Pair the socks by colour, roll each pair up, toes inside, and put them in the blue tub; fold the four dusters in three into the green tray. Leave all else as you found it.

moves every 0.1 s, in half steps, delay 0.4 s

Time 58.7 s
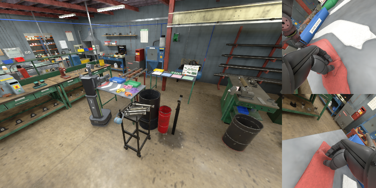C531 R255792911500600500513500599022t513522605i518558607m503556606r488559604l475560594e294720831 L224792853500600501416500445021t513475604i518441605m503441605r488439605l475440594e135721834

R503498506m500496501 L493498493t500494501i500504500m500502500r500503500l500504500
R503498506 L495500493t501479500i500510499m500505499r500505500l500505500
R503498504 L495500493t502467496i500515498m500508498r500505500
R503498504 L495500493t502470493i500514497m500508498r500504500l500503500
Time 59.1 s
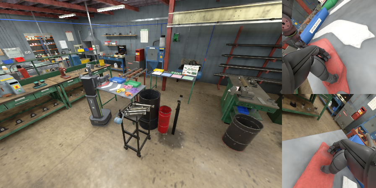C531 R255792912500600500513500599047t512511604i518569605m504571605r489567602l477569591e293720831 L223792852500600501416500445052t513497603i518432605m504432605r489432602l477431592e134721833

R503498504 L495498493t501485496i500509498m500508499r500507500l500507500
R503498504 L495498493t500500501i500504500m500506500r500509500l500509500
R503498504 L495498495t499507504i500500501m500504501r500509500l500509500
Lt499508503i500499501r500507500l500506500
